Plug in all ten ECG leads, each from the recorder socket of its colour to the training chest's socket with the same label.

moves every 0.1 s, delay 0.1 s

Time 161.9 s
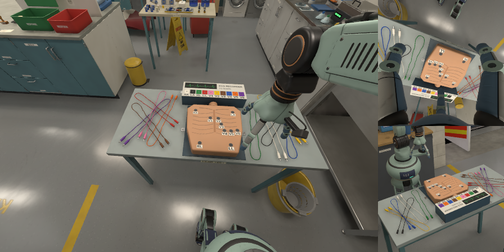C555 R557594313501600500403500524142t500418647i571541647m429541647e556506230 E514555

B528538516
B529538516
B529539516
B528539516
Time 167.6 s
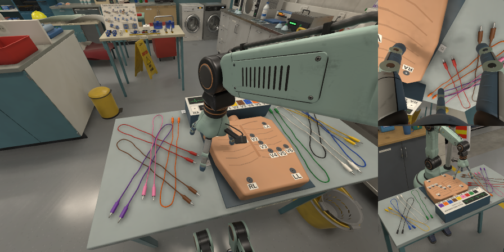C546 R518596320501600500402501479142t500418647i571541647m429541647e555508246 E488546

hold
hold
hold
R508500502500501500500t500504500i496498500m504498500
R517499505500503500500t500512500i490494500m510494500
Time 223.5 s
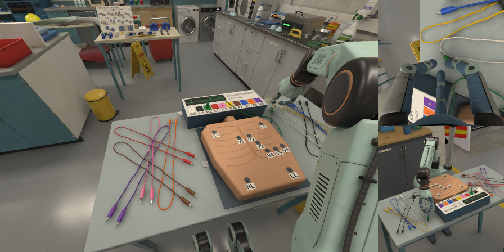C546 R612603396508591542482542411019t500482647i515509646m485509646e570529293 E487546

R500501500
hold
hold
hold
R501504505
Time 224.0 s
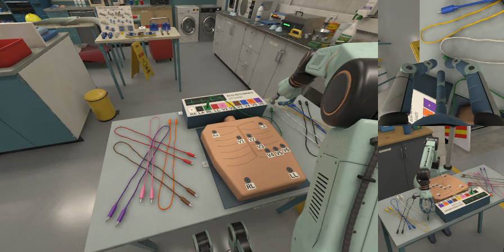C546 R612604396508590542483543411019t500482647i515509646m485509646e570529293 E487546

R502509509
R502517509
R501522506
R500522503500500500500
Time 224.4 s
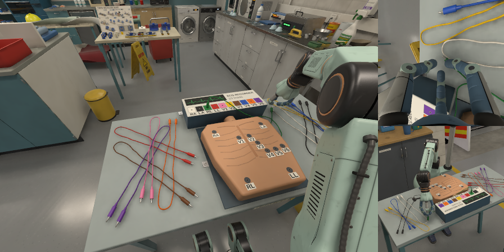C546 R613608399508591542483542411019t500482647i515509646m485509646e571532296 E487546

R500520501
R500515500
R500509500
R500505500
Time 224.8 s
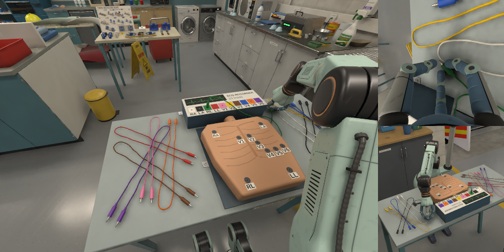C546 R613616400508591542483542411019t500482647i515509646m485509646e572534298 E487546

Ri501501501
hold
R500503500m499502501
Ri494498500m506498500
Ri491496497m509496497
Ri493497497m508497497
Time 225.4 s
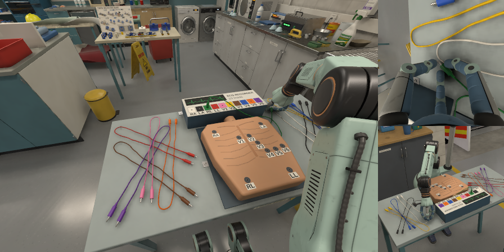C546 R613617400508590542483543411017t500482647i514507646m486507646e572534299 E487546

Ri496500499m504500499
Ri497501500m503502500
Rm502502500
Ri498502500
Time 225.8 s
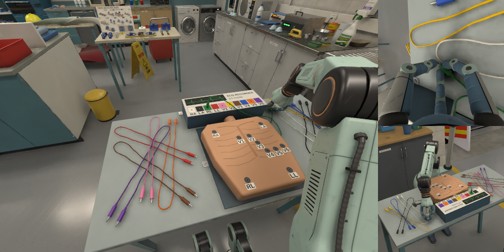C546 R613617400508590542483543411013t500482647i512505645m488505645e572535299 E487546

hold
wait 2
R500500500499498501500
R501498500499495501500
R503495500500490500500i497501499
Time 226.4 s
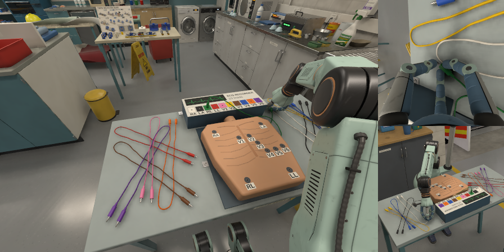C546 R613617400507591541483542411014t500482647i512505646m488506646e572535299 E487546

R505493500501487500500i496499498m504499498
R507496500500486500500i494497498m506498498
R508500501500486500500m507497498
R506503501501488500500i493497498
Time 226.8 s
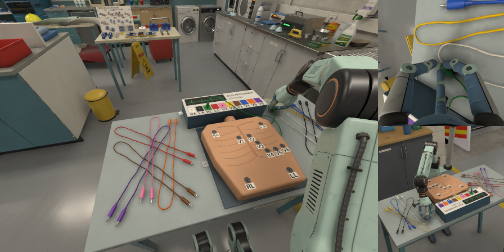C546 R614615400500591542499542409014t500482647i512506646m488506646e575536299 E487546

R503505500501491500500
R501504499500494500500
R501502500500496500500
R500502500500498500500
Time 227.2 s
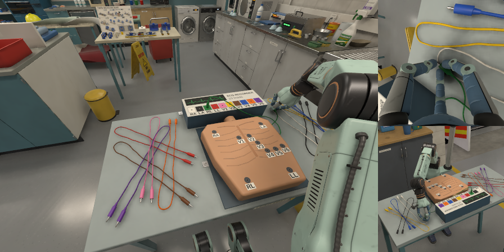C546 R616616400494591542512542410012t500482647i511504646m488504646e578538300 E487546

hold
hold
hold
Rt500498500i507507500m493507500
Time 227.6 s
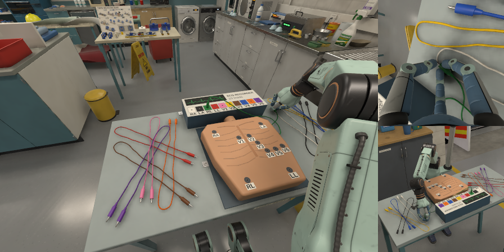C546 R616617400493591542514542410012t500482647i511504646m489504646e578538300 E487546

Ri508508500m492508500
R500500501i508509500m492509500
Ri507507501m493507501
hold
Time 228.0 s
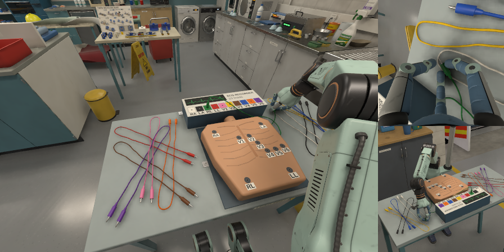C546 R616616400493591542514542410022t500480647i516509645m483509645e578538301 E487546

Ri504504502
R500500499i503503502m497503502
R500497499m498502502
R501493497501500500500i502502502m499501502
